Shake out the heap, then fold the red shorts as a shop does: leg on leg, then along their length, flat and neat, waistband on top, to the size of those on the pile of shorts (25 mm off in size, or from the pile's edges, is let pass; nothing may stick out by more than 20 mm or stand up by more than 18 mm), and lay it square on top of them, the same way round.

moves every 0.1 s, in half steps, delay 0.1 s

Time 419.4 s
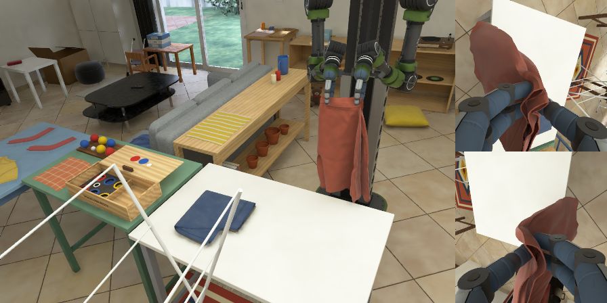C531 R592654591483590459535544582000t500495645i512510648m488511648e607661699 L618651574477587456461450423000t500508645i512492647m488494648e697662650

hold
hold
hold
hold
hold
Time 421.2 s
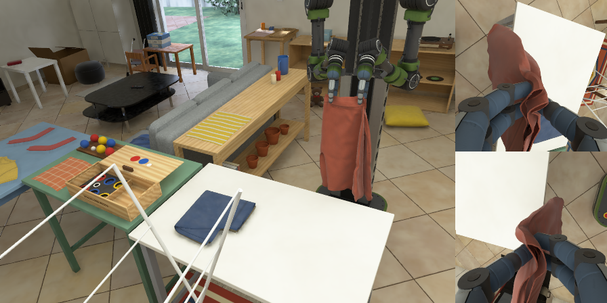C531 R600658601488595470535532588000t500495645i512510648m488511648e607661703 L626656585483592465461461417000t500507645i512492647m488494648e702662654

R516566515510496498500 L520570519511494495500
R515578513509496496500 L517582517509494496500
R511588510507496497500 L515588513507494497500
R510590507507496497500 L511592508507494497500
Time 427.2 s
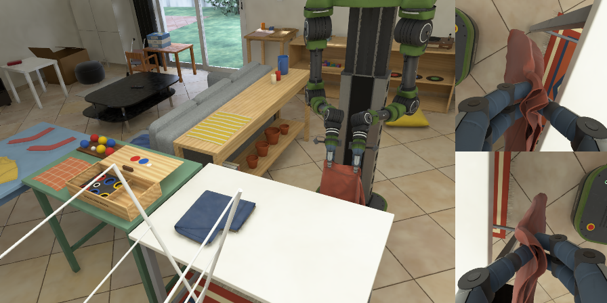C531 R602742599496599487531514594000t500495645i512510648m488511648e606699709 L629742584493598481466479408000t500507645i512492647m488494648e711698659

hold
hold
hold
hold
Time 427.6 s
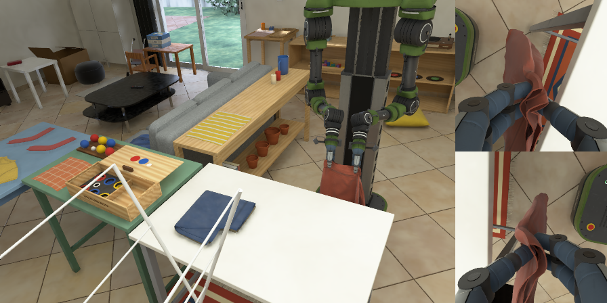C531 R602742599496599487531514594000t500495645i512510648m488511648e606699709 L629742584493598481466479408000t500507645i512492647m488494648e711698659

hold
hold
hold
hold
hold
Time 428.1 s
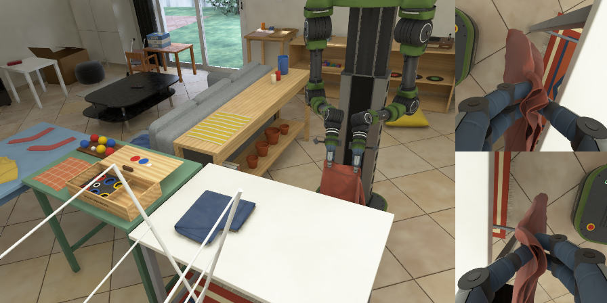C531 R602742599496599487531514594000t500495645i512510648m488511648e606699709 L629742584493598481466479408000t500507645i512492647m488494648e711698659

hold
hold
hold
hold
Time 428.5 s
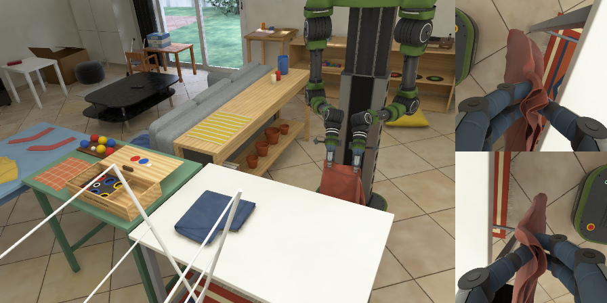C531 R602742599496599487531514594000t500495645i512510648m488511648e606699709 L629742584493598481466479408000t500507645i512492647m488494648e711698659

hold
R493502490 L495502489
R485506478 L486506475
R478510466 L477510460
R473512457503502501500 L471512452502500499500
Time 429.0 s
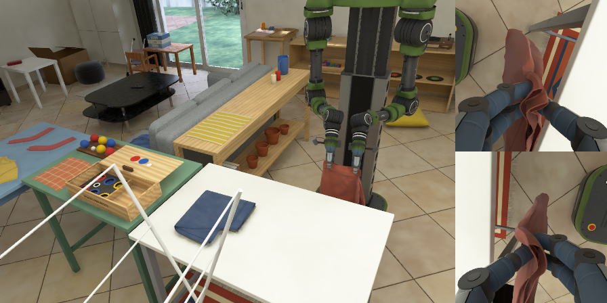C531 R601743597496599487531514594000t500495645i512510648m488511648e606699708 L628743582493598481466479408000t500507645i512492647m488494648e709699659

R469514453 L467514447
R466512450 L464512442
R462512447 L459510440
R461510445502502499500 L458508438500500500500
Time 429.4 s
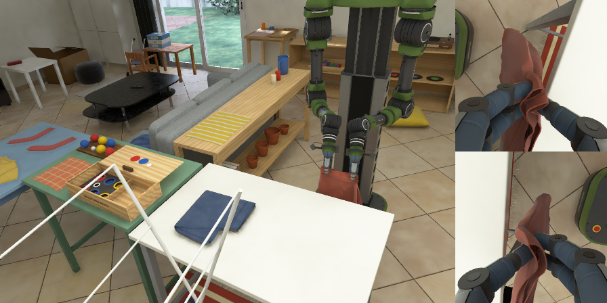C531 R596745588495599488532513594000t500495645i512510648m488511648e606698698 L622746573493598482466480408000t500507645i512492647m488494648e700699652

R458510443 L454506435502502499500
R455508442502504499500 L452506434
R452508441502504499500 L447504434502504499500
R451506443502504499500 L447502434502504499500
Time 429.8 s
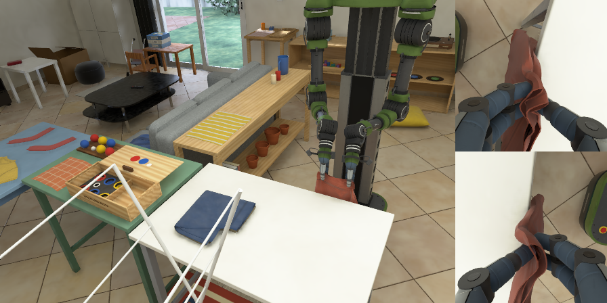C531 R590747580496599489534512594000t500495645i512510648m488511648e605697691 L615747564493598483465481408000t500507645i512492647m488494648e693699646

R450504444502506499500 L448500436502506499500
R452502445502506499500 L448496436502506499500
R453500447502506499500 L452494439502508499500
R456498448502506499500 L452492441502508499500
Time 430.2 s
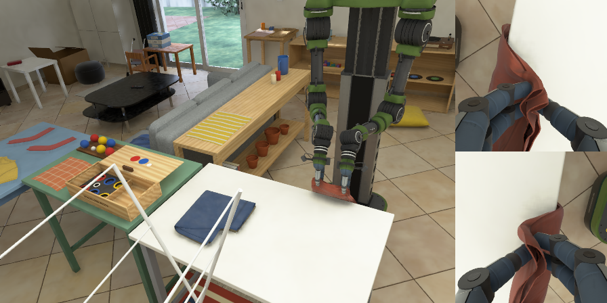C531 R581748570497600491537510593000t500495645i512510648m488511648e602693678 L606748553494599485461483409000t500507645i512492647m488493648e681696635

R457496451503506501500 L454490444502508499500
R459494455504506500500 L458488447502506499500
R463494458504506498500 L462486452502506499500
R468492464 L467488458502506499500
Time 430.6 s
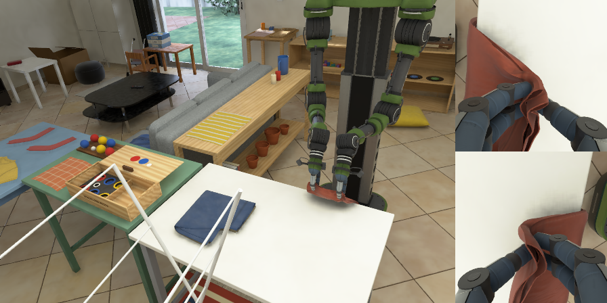C531 R575748563497600493540508591000t500495645i512510648m488511648e599689668 L599746544494599486458485411000t500507645i512492647m488493648e673692627

R477494475 L478490471
R488496488500502500500
hold
L500496500500500500500
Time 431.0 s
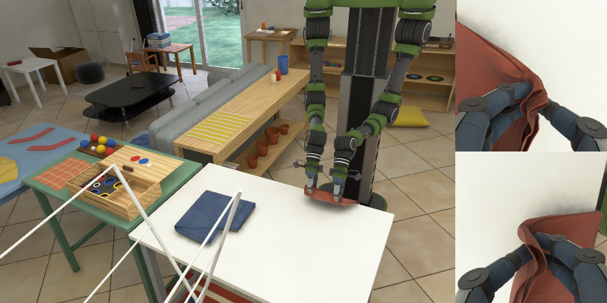C531 R572747560497600494541507591000t500495645i512510648m488511648e597686664 L596746541494599487456486411000t500507645i512492647m488493648e670690623

hold
hold
hold
hold
